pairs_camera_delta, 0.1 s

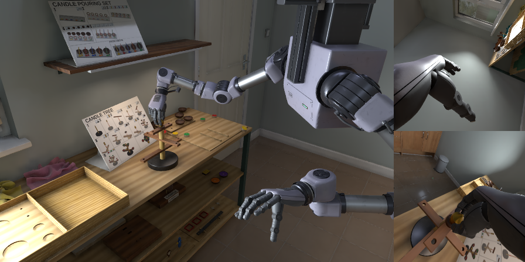R -185 -49 1464, -1 90 44, -29 42 -86, 24, tips 15 27 124, 22 66 125, 5 64 125, -11 40 64, -27 38 57. L 157 245 735, -54 80 -26, 77 59 23, 96, tips 15 12 123, 26 -105 124, 5 -106 125, -16 -106 122, -40 -102 103. Base. Camera 851, 1 -90 -44

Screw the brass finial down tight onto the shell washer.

R: position x=+0 y=+0 z=+0 rotation rx=+0.3 ry=+17.8 rz=+8.8 grip=-15 thumb thumb_x=+1 thumb_y=+6 thumb_z=-1 index index_x=+0 index_y=-4 index_z=+0 middle middle_x=+0 middle_y=-2 middle_z=-1 ring ring_x=+0 ring_y=+0 ring_z=-2 little little_x=+0 little_y=+0 little_z=-2 | L: position x=+0 y=+0 z=+0 thumb thumb_x=+0 thumb_y=+0 thumb_z=+0 index index_x=+0 index_y=+0 index_z=+0 middle middle_x=+0 middle_y=+0 middle_z=+0 | base forward=+0 left=+0 turn_left=+0.0
